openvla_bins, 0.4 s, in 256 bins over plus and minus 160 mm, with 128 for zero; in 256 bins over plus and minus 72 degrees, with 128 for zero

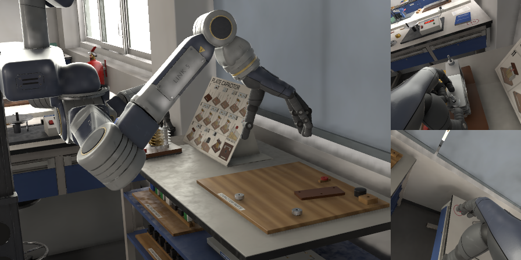R 155 3 1175, 5 97 24, 99 -8 13, 96, tips 15 -12 123, 21 106 124, 4 106 125, -13 107 122, -28 104 102. L -117 -3 2342, 29 86 42, 61 18 -77, 20, tips 17 -22 106, 17 -72 108, 7 -43 73, -10 -41 64, -22 -39 57. Base. Camera 651, -5 -97 -24

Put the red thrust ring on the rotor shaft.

128 128 128 128 128 128 255 128 128 128 128 128 128 128 128 128 128 128 128 128 128 128 131 101 116 128 129 128 53 128 128 128 128 128 128 128 128 128 128 129 129 128 128 129 128 128 128
